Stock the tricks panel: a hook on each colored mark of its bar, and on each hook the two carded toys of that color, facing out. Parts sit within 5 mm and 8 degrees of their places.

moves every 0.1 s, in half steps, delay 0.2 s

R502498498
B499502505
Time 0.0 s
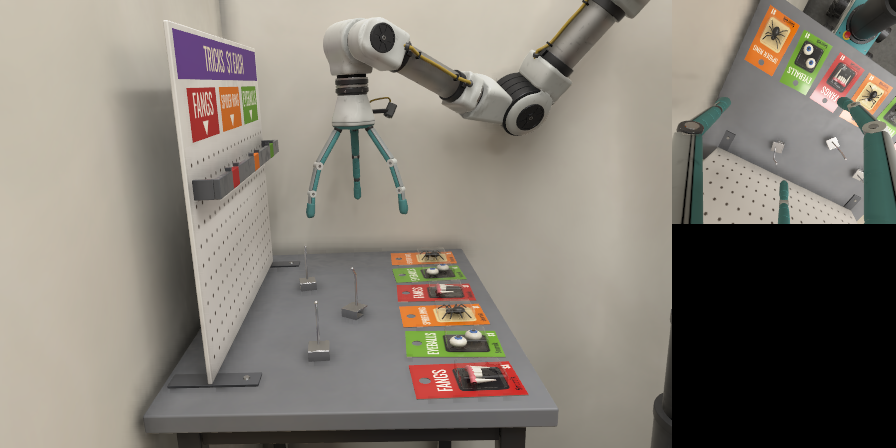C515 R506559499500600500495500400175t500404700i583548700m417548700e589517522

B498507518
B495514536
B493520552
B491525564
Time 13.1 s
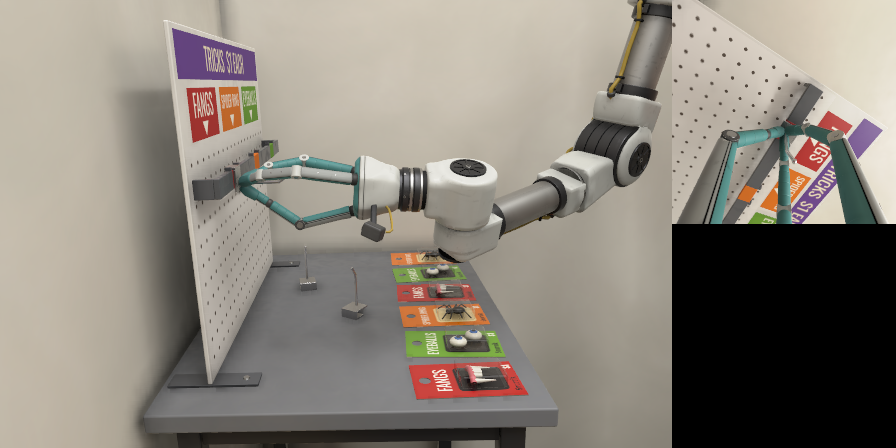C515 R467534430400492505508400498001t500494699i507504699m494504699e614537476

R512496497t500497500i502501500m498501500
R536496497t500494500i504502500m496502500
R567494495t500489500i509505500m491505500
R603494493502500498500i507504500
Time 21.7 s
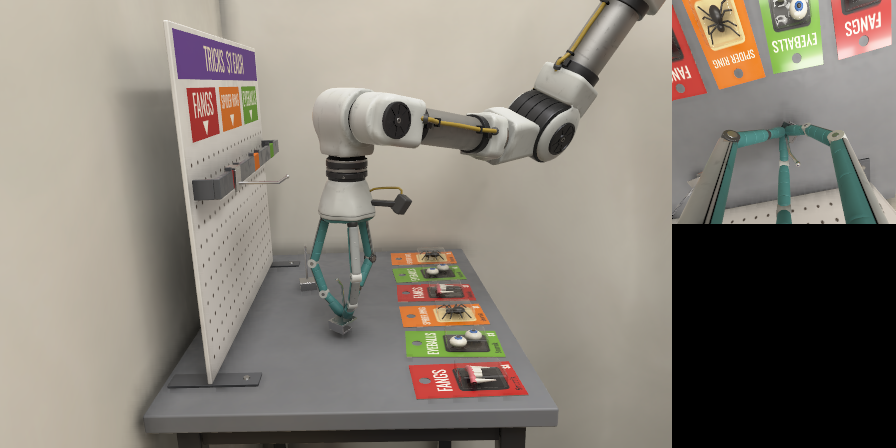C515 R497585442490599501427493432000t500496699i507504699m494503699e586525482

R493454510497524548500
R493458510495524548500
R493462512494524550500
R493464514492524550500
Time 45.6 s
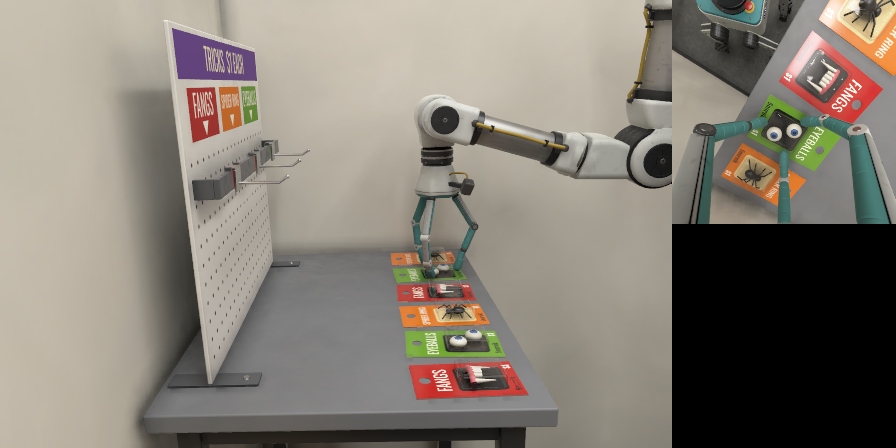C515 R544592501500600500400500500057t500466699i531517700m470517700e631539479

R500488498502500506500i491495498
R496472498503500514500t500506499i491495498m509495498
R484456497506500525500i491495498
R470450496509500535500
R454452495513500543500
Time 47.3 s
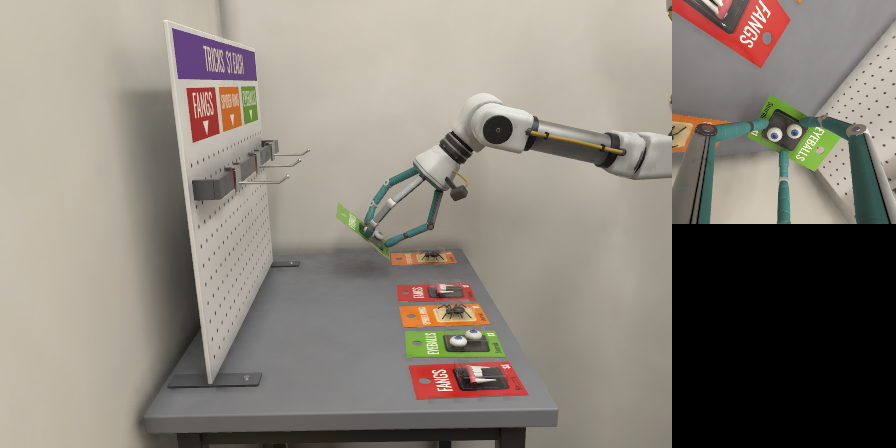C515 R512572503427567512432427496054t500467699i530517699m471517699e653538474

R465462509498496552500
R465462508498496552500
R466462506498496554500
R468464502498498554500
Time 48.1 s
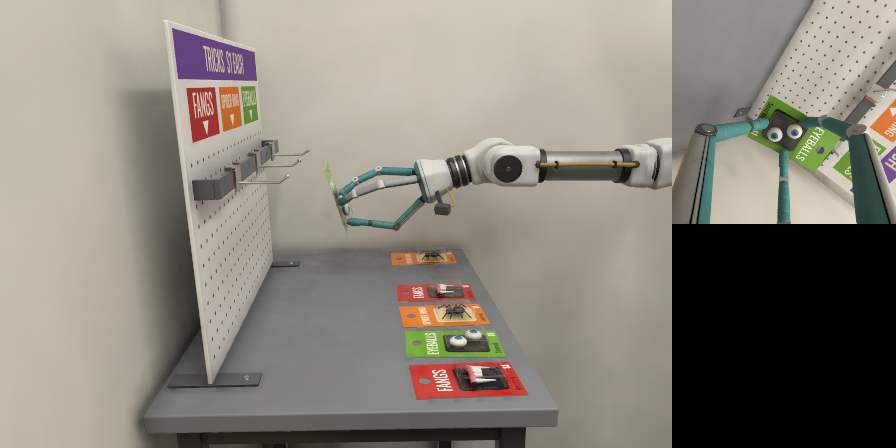C515 R499558505402519507480402497054t500467699i530517699m471517699e658537475

R460470497495498542500
R466476500496498530500
R478486500499498518500
R490492499
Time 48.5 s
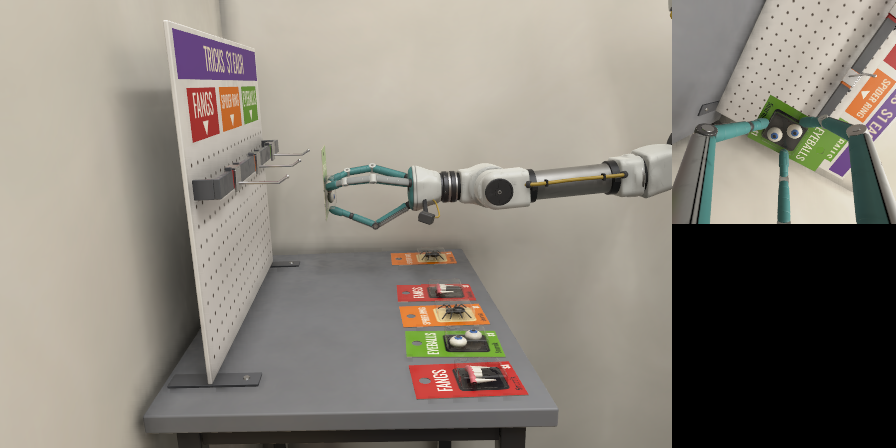C515 R493552504400496506503400499054t500467699i530517699m471517699e653538478

hold
hold
hold
Ri490496498m510497498
hold
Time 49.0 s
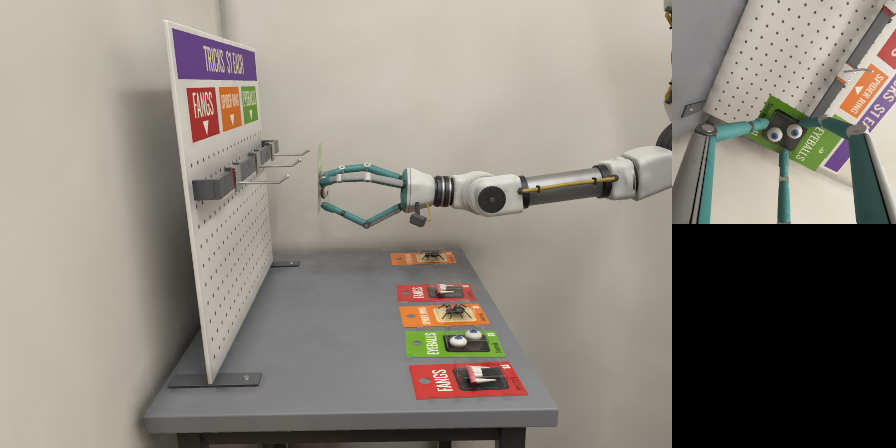C515 R492551504400493505507400499054t500467699i530517699m471517699e651538479

R500496498
R486496499
R470496500
R460500499
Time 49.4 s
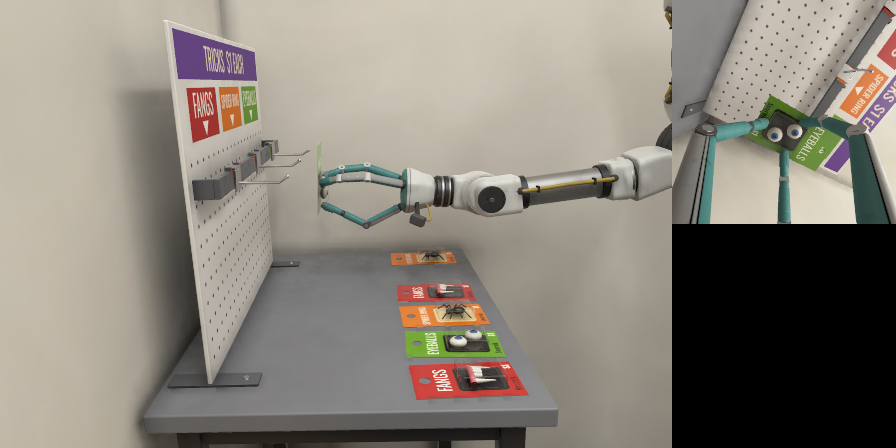C515 R491551504400493505507400499054t500468699i530517699m471517699e651538479

R456504501
R452506501
R448506502
R442504502
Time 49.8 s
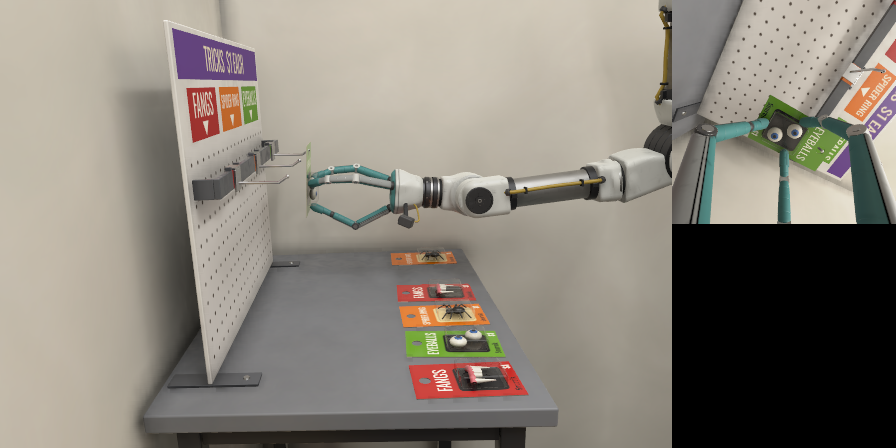C515 R484552504400493505507400499054t500468699i530517699m471517699e644539479

R442502504
R458504501
R476504500
R492504499i489497498
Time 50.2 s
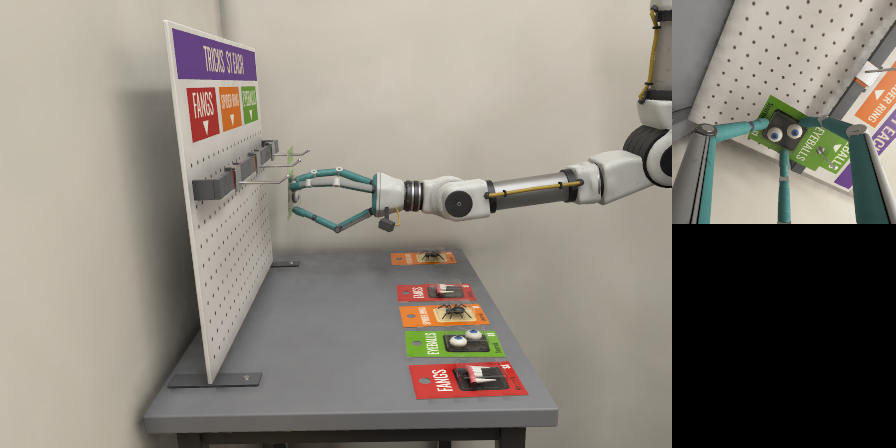C515 R476553505400493505507400499054t500468699i530517699m471517699e635539480

hold
hold
hold
Rt500503500i492497499m507497499
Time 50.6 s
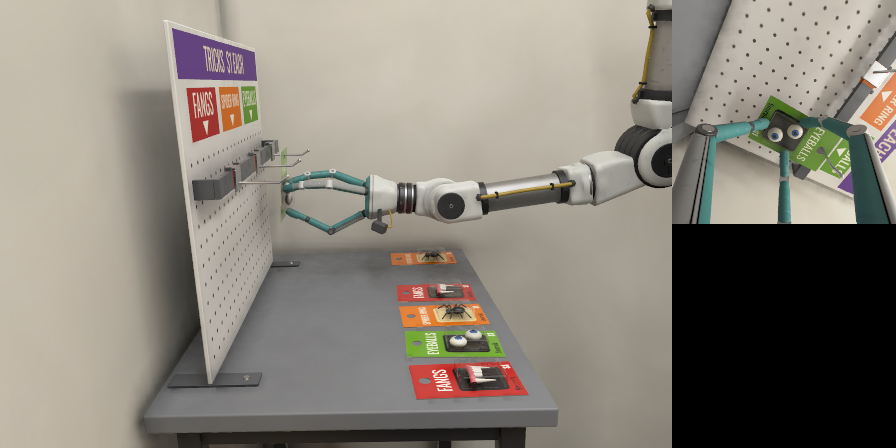C515 R474554505400493505507400499054t500468699i529517699m471518699e634539480

Rt500501500i497499500m503499500
Rt500499500i501500500m499500500
Rt500498500i501500500m499500500
Rt500497500i501501500m498501500
Rt500497500i502501500m498501500
Rt500495500i504502500m496502500
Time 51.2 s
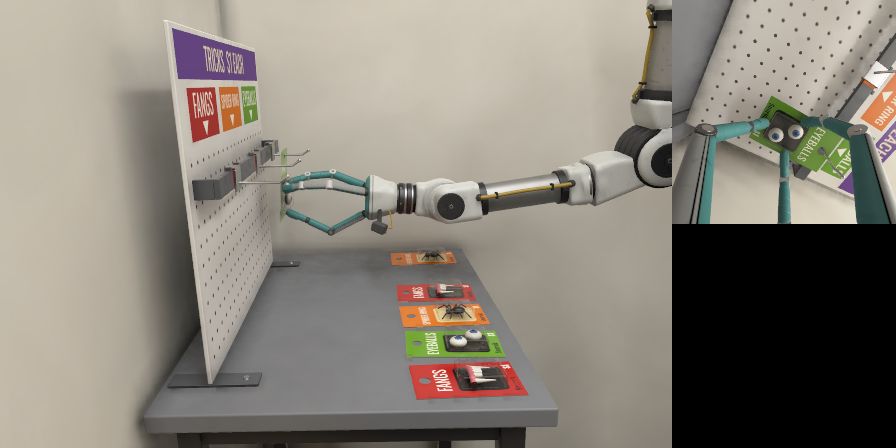C515 R474554505400493505507400499058t500466699i531518700m469519700e634539480

Rt500495500
Ri502501500
Rt500498501
hold
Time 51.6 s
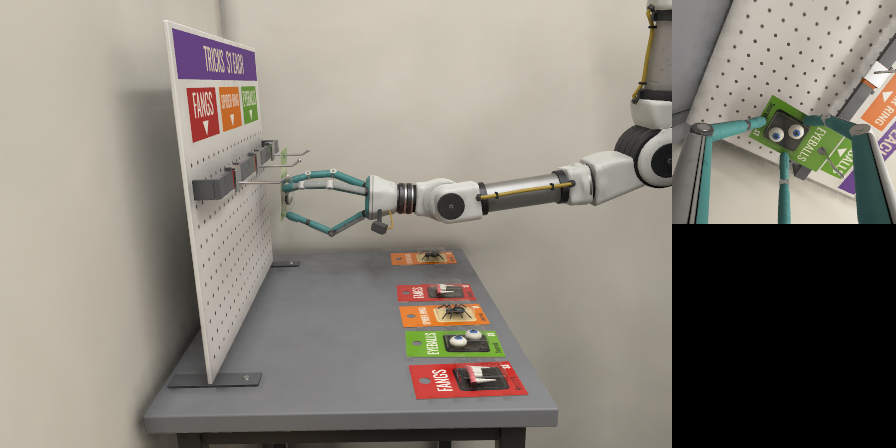C515 R474554505400493505507400499067t500460700i535520700m466520700e634539480

hold
R508498499
R530500496500500496500
R557506492499498488500
R579514490498496476500
R587522486497492464500
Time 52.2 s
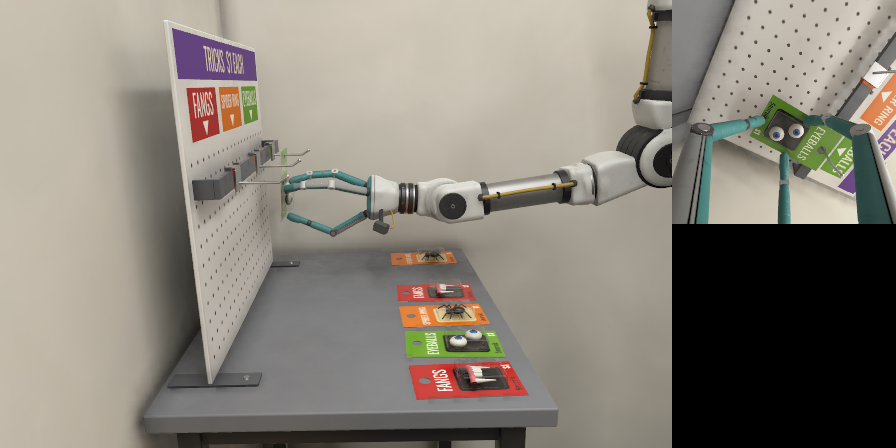C515 R477555505400495505505400499067t500460700i535520700m465520700e637539480

R581528486495490456500
R573532483494490451500
R565532485492490451500
R563532483492492449500e539488541
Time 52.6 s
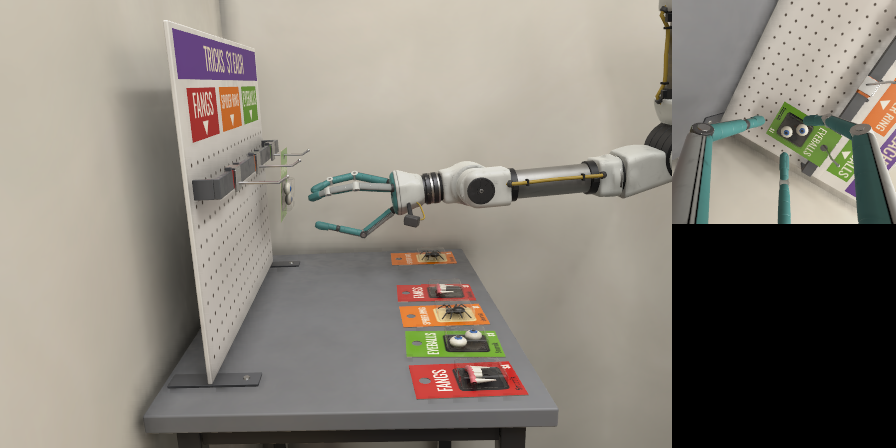C515 R488559503401513501488401501067t500460700i535520700m465520700e647538481

R564528481492494449500
R566524477494494447500
R570522473494496447500
R572518471496496448500
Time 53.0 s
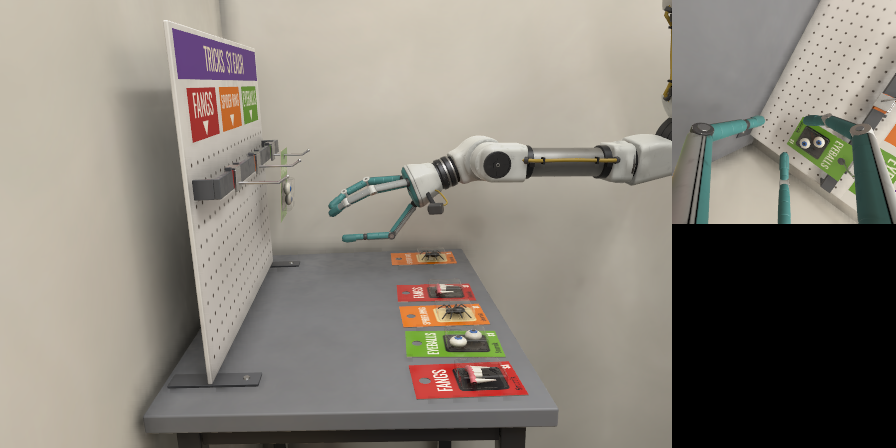C515 R498566500408538497462408504067t500460700i535520700m465520700e655536487

R577516467496498448500
R579512464498498448500
R579512458500500446500
R579512456500502446500
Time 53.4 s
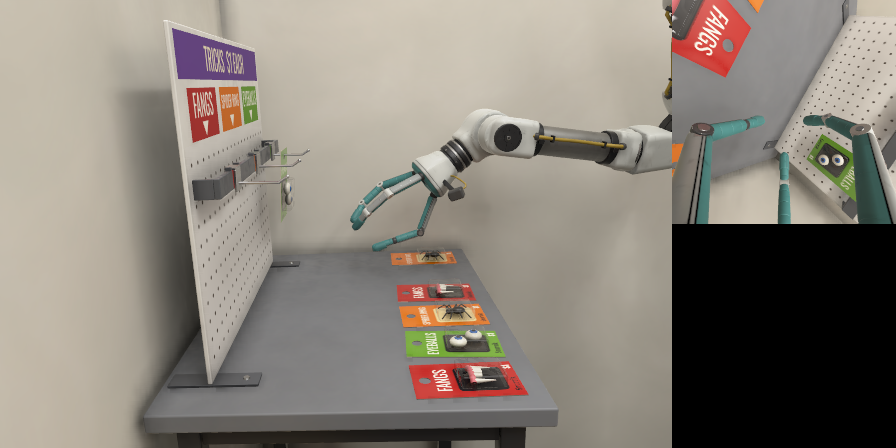C515 R511571495424564494436424505067t500460700i535520700m465520700e657535491

R576512453502504446500
R574514451502506446500
R572516449504506446500
R570518447504506446500
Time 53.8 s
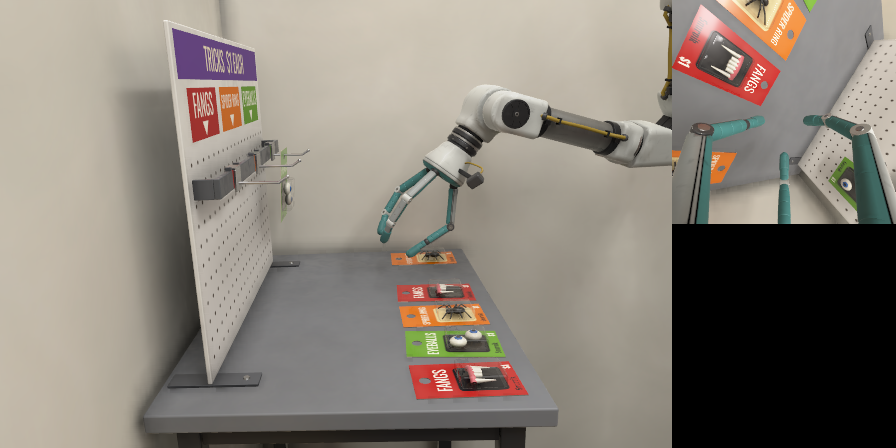C515 R523575490441581495419442506067t500460700i535520700m465520700e655536492

R568520445504506446500
R566520445504504448500
R558518450503504454500
R549516459505504462500
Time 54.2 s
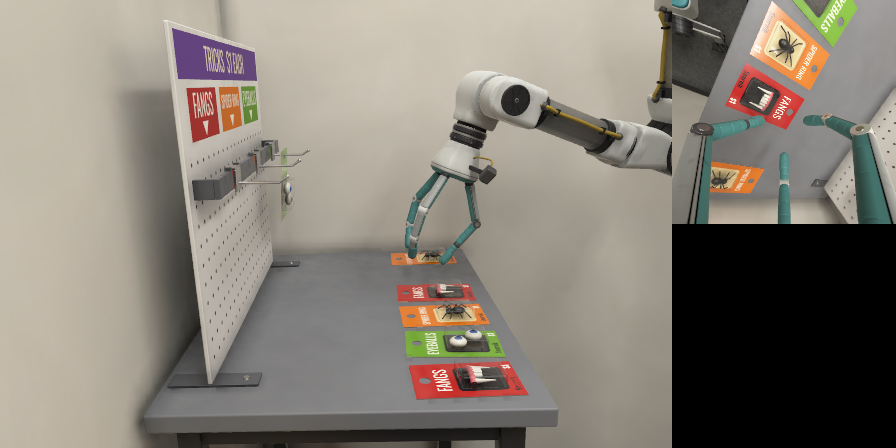C515 R535579482466594498406466508067t500460700i535520700m465520700e648537488

R532510472504502474500
R519504485
hold
hold
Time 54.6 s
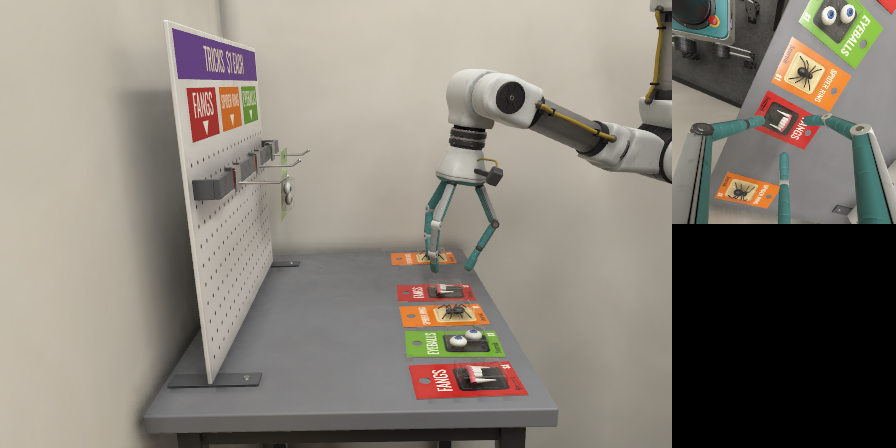C515 R543582476484599501402484509067t500460700i535520700m465520700e641539484

hold
hold
R496508500498500494500
R492520499499500488500
R490536499499500482500
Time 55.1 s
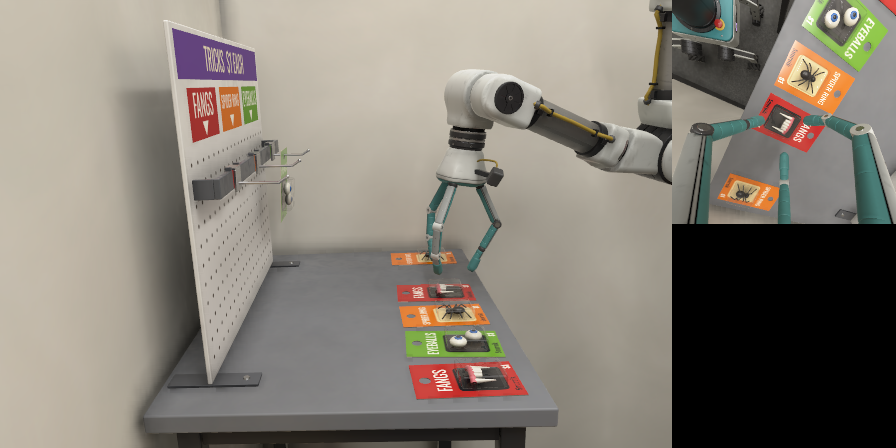C515 R544582476486599501401486509067t500460700i535520700m465520700e640539483

R490548499499500480500
R494548498499500482500
R498542500499500486500
R500528498
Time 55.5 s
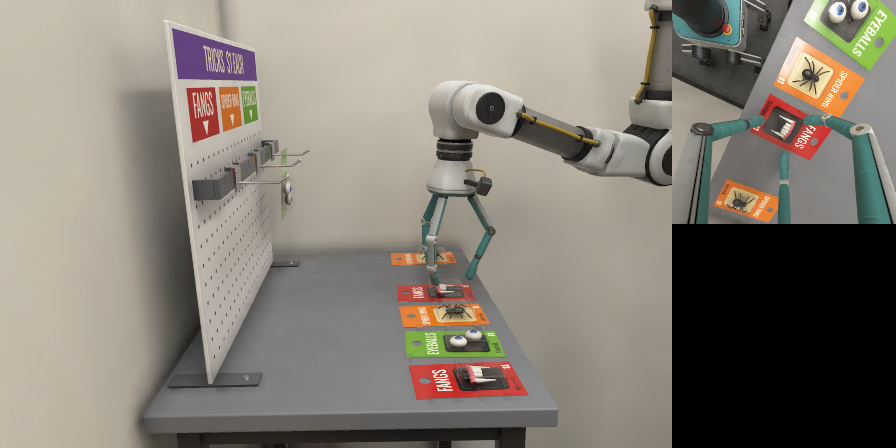C515 R543588476495600500401495509067t500460700i535520700m465520700e635539483

hold
R502504500500500498500
hold
hold
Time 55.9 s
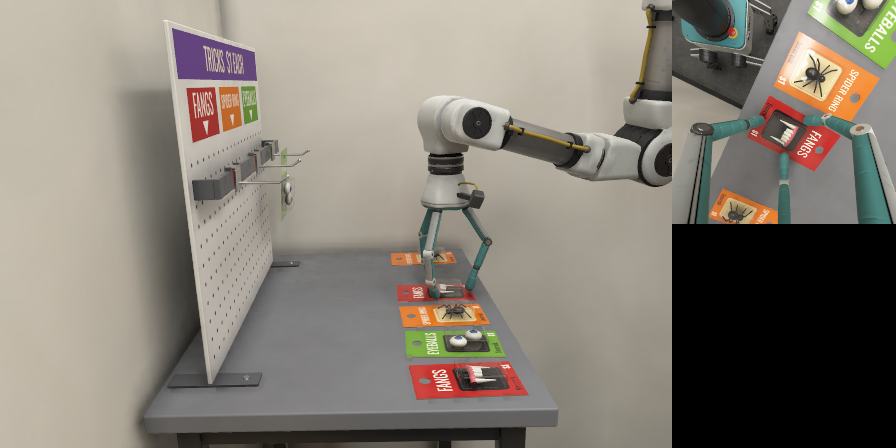C515 R543592476500600500400500509067t500460700i535520700m465520700e632539483

hold
Rt500503500i498498500m502498500
Rt500505500i496497500m504497500
Rt500505500m504497500
Rt500505500i495498500m505497500
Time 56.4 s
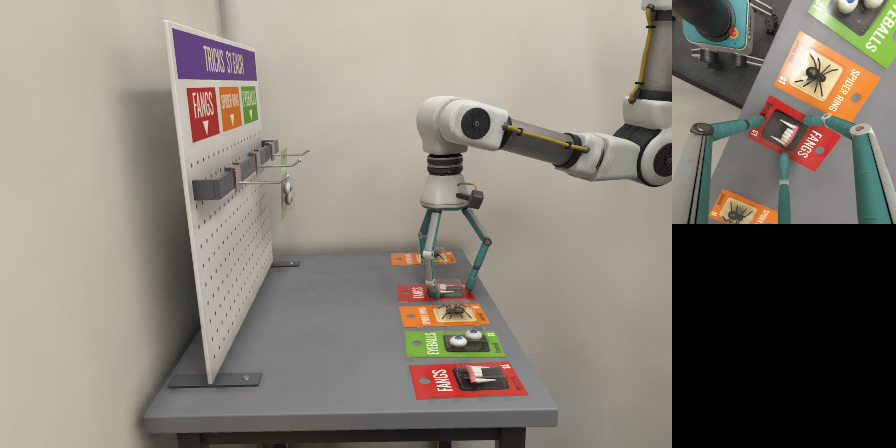C515 R543592476500600500400500509065t500462700i534519700m466520700e632539483

Rt500501500i499500500m501499500
Rt500505499i493497499m507496499
R502494496500500502500t500507498i491494498m510495498
R499478492501500510500i491495498m509495498
R495460486503500520500t500507499i490495498m510495498
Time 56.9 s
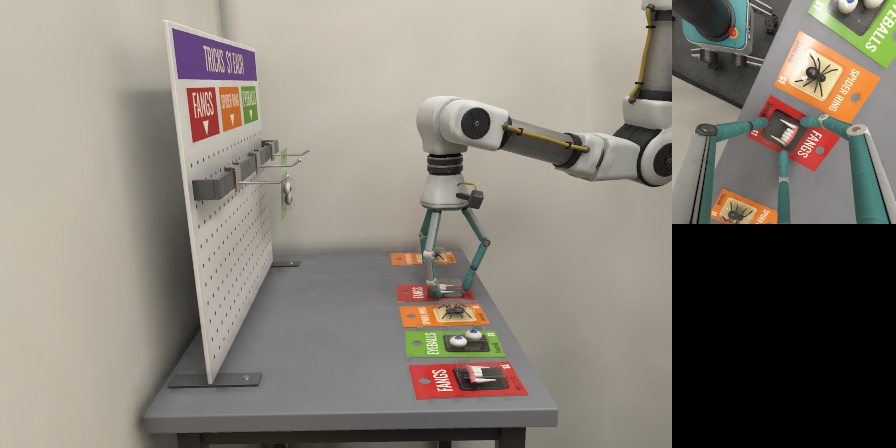C515 R543592476500600500400500509055t500467699i530517700m470517700e632539483

R488446473506502531500
R479438460509502541500
R470440450513502545500
R462444443514504549500
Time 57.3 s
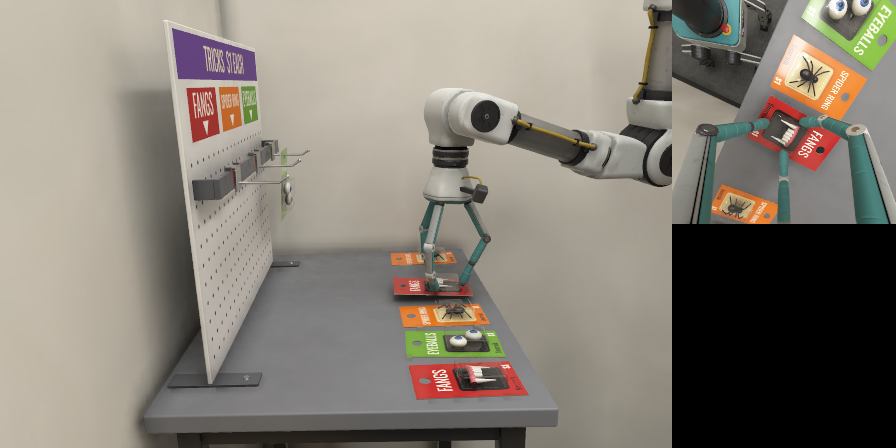C515 R541588475493600501401492509053t500468699i529517699m471517700e635539482

R458450441514504549500
R454456439512504551500
R452462440510504551500
R452466442510504553500
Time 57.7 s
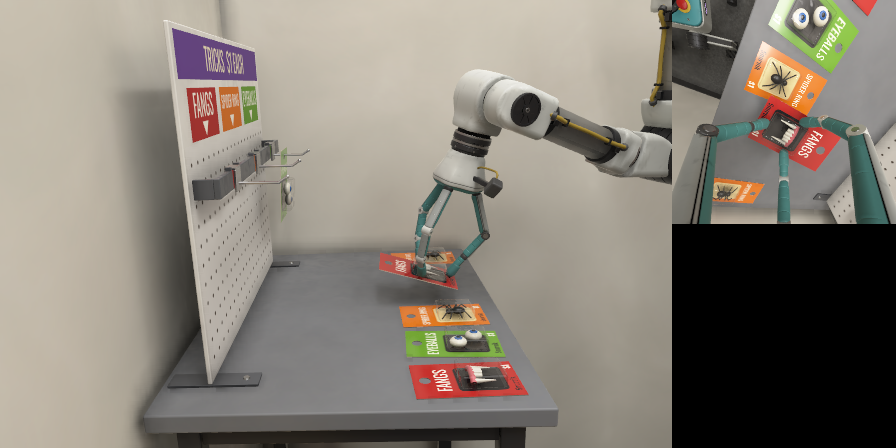C515 R533579466466594509407465509053t500468699i529517699m471517700e643539478

R452470444508502553500
R452474446506500553500
R449478450504498552500
R449482454504496552500
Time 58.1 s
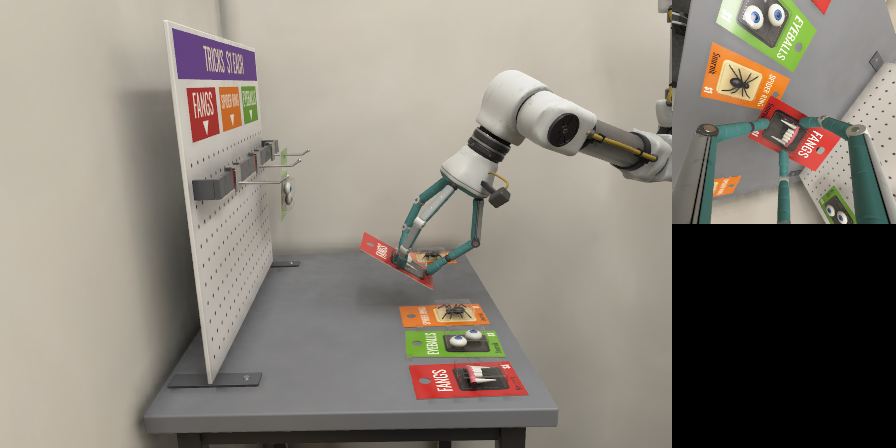C515 R524573458443581515420441509053t500468699i529517699m471517700e648539476

R449484456504496552500
R449484454502494552500t500505499i489496498m510496498
R449482452502492552500e508498505
R449478450502492552500e498500504
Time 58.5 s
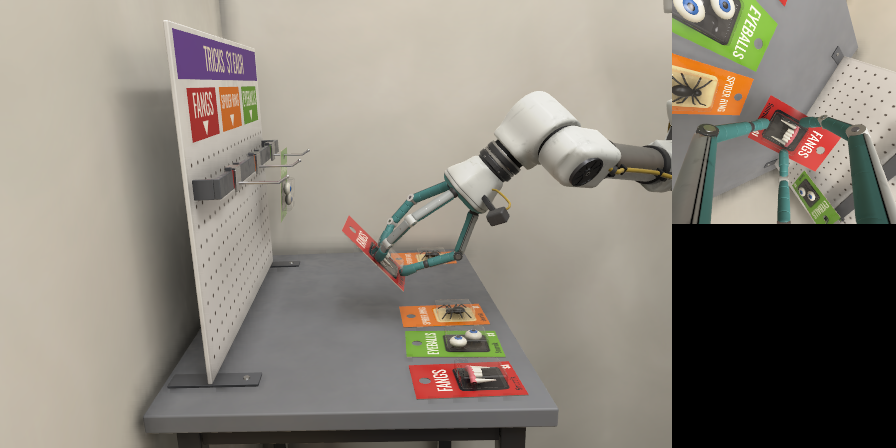C515 R515569452425564516436424507053t500468699i529517699m471517700e651538475

R447472450502492552500e485502507
R448468448502490552500
R446464444502490552500
R446462442504488552500
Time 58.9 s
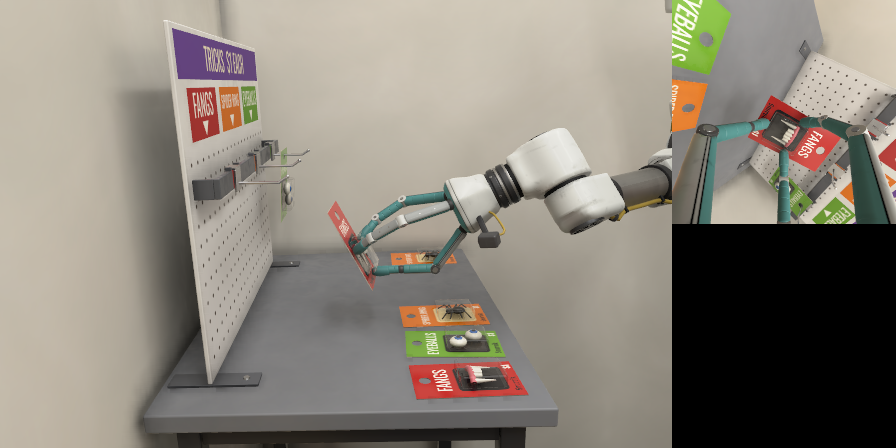C515 R505564444409538514462408504053t500469699i529517699m471517700e651538475

R444458442504488552500
R442458446504490550500
R441460454503490544500
R447466462501492536500
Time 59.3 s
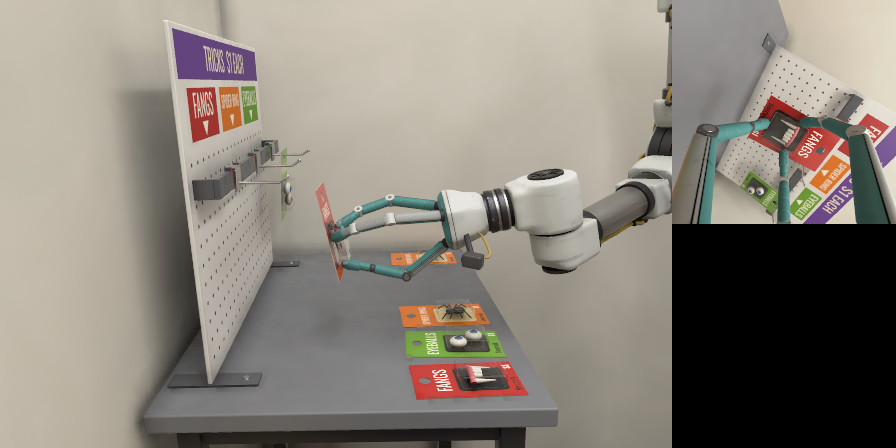C515 R496557435401512510488401501053t500469699i529517699m471517700e639539479

R462476473502494524500
hold
hold
Rm511496498
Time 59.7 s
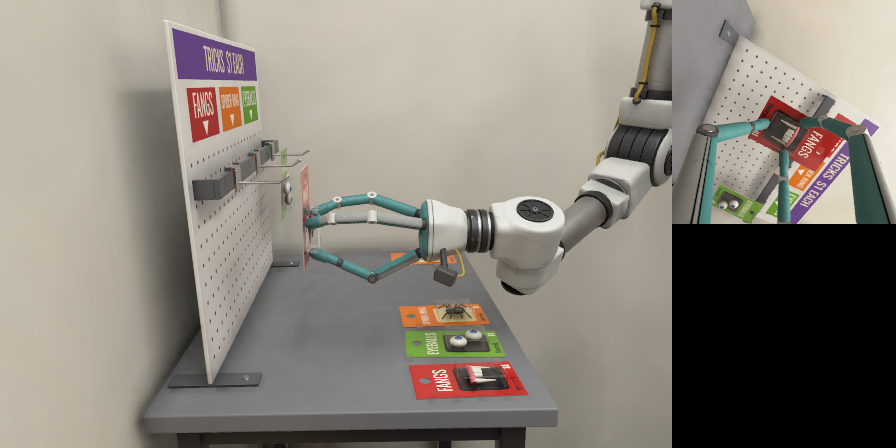C515 R488552430400495506505400500053t500469699i529517699m471517700e628539482

R502496498
hold
R498498498
R486498499
R470500498
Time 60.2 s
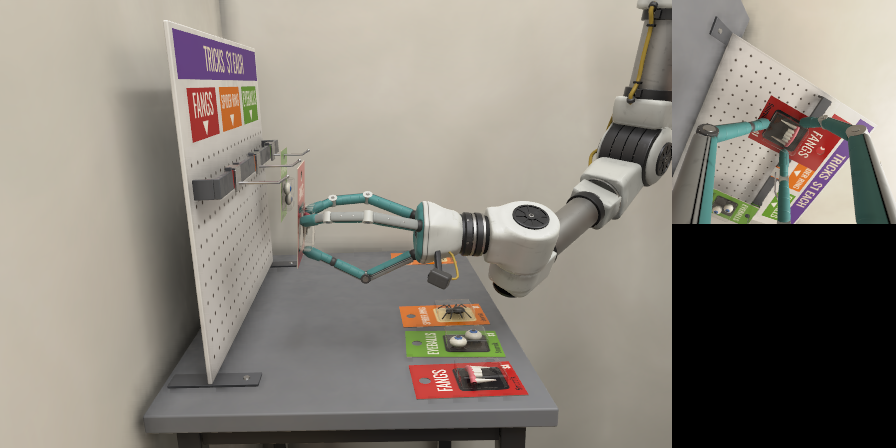C515 R487551429400492506508400499053t500469699i529517699m471517700e626539482

R462504499
R458508499
R456508501
R450508502
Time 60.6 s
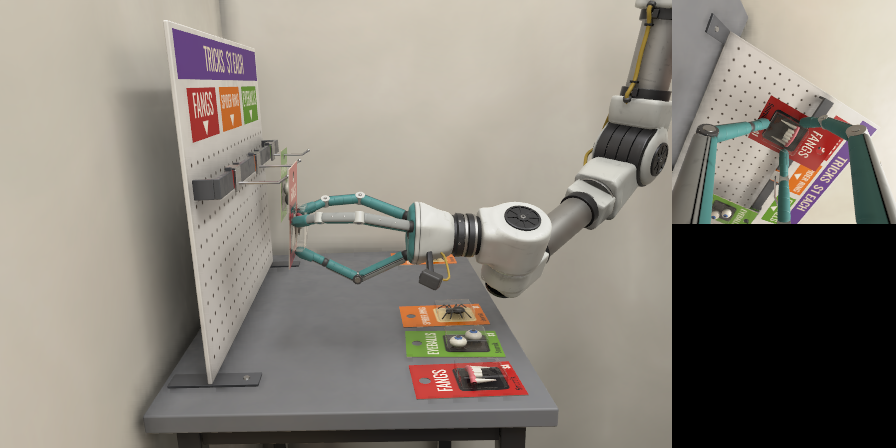C515 R484551429400492506508400499053t500469699i529517699m471517700e623538481

R444504504
R444504504
R458504503
R476506500
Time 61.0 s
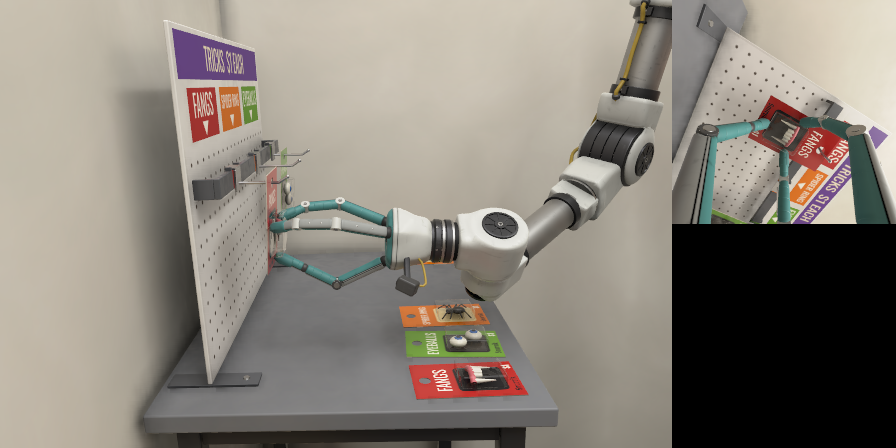C515 R475553430400492506508400499053t500469699i529517699m471517700e614537480

R492506499
hold
hold
Rt500503500i489496498m511497498
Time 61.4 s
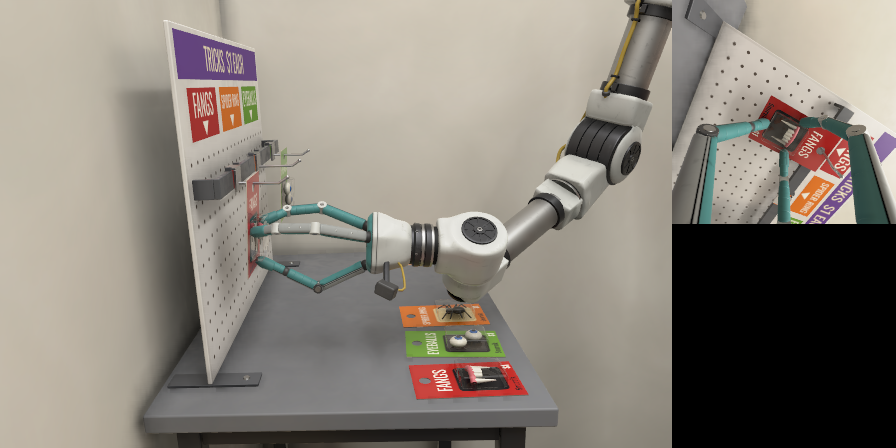C515 R470554430400492506508400499053t500469699i529517699m471517700e611536479

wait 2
Rt500502500i495498499m506498499
Rt500500499i500499500m500499500
Rt500499500i501500500m499500500
Rt500498500i501500500m499500500
Rt500497500i501501500m498501500
Rt500497500i502502500m498502500
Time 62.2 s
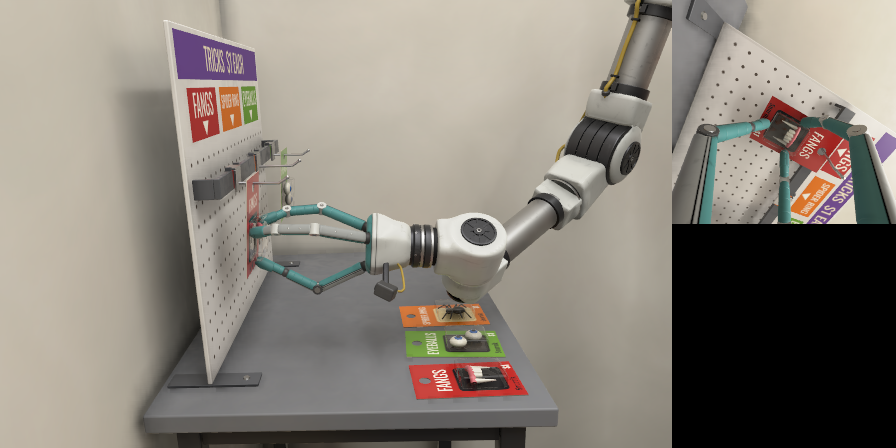C515 R470554430400492506508400499056t500469699i531518700m469518700e611536479

Rt500493500i505503500m495503500
Ri504501500m497501500
Rt500495500i502500500
hold
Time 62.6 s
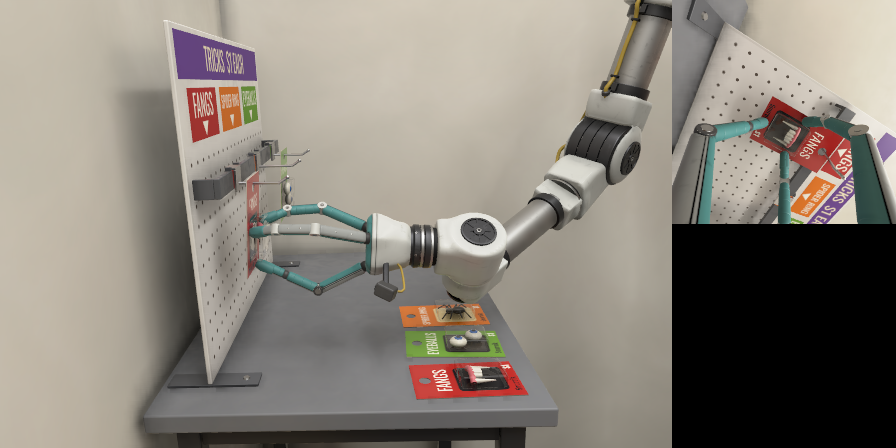C515 R470554430400493506507400499062t500464699i533520700m467520700e611536479

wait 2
R516500497500498498500
R542506497498496496500
R568516499495492486500
R588528500492486475500
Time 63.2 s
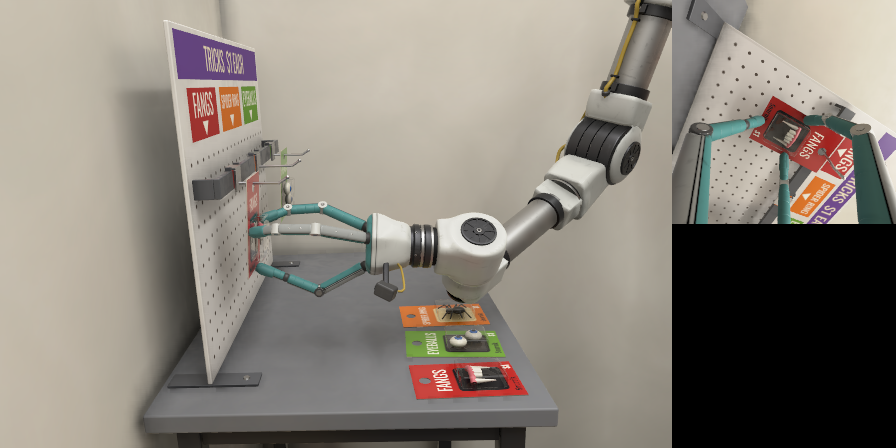C515 R470554430400493505507400499068t500460699i535520700m465520700e611536479

R592538501489482465500
R586544502485480461500e611508520
R576546502483480459500
R568544501483480459500
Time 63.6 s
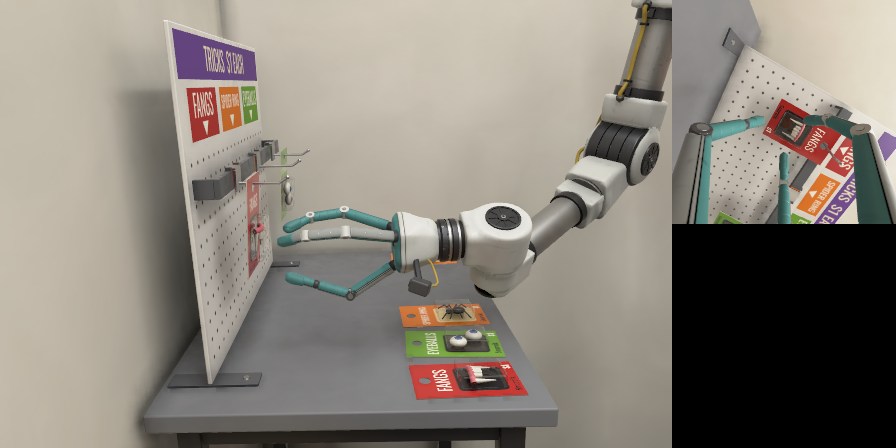C515 R481559430400504500496400503068t500460699i535520700m465520700e623538484

R562540499483482457500e570500505
R560536496485484457500
R559532490487486455500
R557534486492488451500
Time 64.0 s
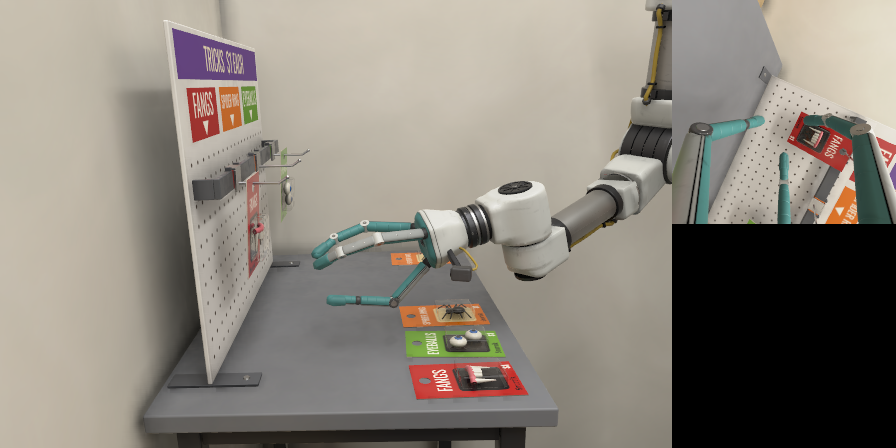C515 R494569430405528487471405511068t500460699i535520700m465520700e640539485

R556528480494490447500
R556522474498492446500
R555514466504492446500
R555508462508492446500
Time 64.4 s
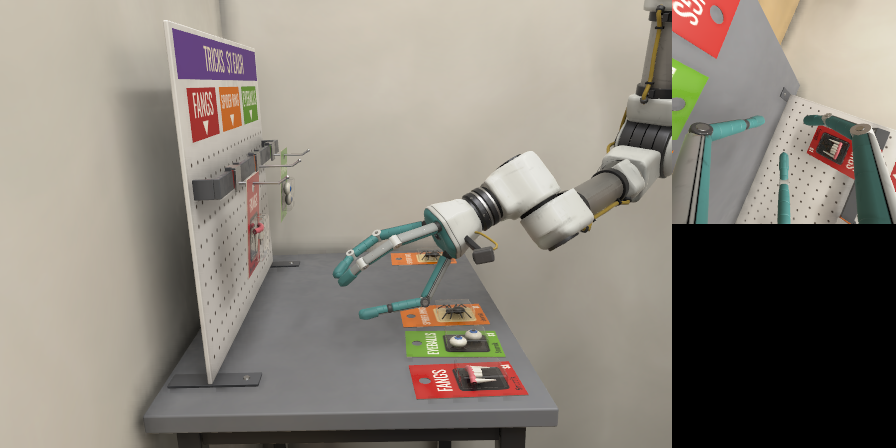C515 R502574428415549480448416513068t500460699i535520700m465520700e636537496

R553502458510494449500
R557502454512496449500
R562500448514498449500e437504451
R564500445516500449500e439504435
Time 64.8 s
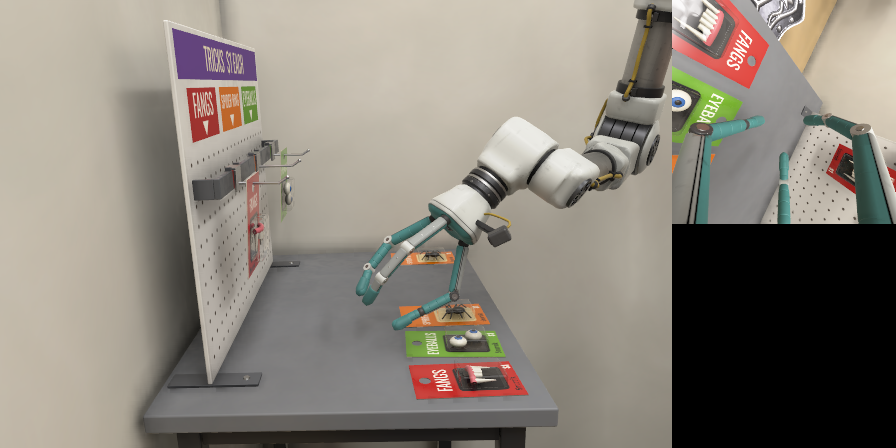C515 R511578423432571479427432508068t500460699i535520700m465520700e626536496

R568500443518502449500
R570502441518504449500
R575504439520504449500
R575504437520504451500
